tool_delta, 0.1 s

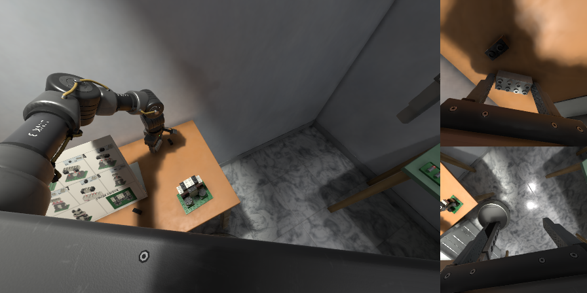R 381 217 213, 0 100 0, 100 0 8, 110. L -320 718 488, -23 97 6, -24 0 -97, 73. Camera 738, 0 83 55, 100 0 0

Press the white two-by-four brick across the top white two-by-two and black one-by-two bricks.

R500500500500500500500 L500500500500500500460
